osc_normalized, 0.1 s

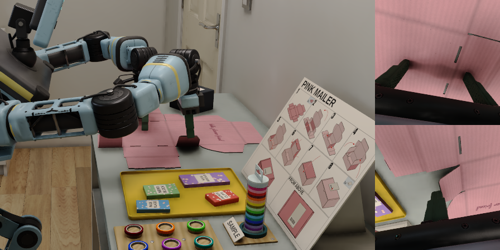R 636 -146 65, 13 -3 -99, 3 100 -3, 0. L 531 114 15, 1 0 -100, 2 100 0, 110. Base. Camera 330 -1576 599, 19 92 -33, 98 -19 5

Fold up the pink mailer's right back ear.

[0.003, 0.075, 0.027, 0.000, 0.000, 0.000, 1.00, 0.000, 0.000, 0.000, 0.000, 0.000, 0.000, -1.00, 0.000, 0.000, 0.000]
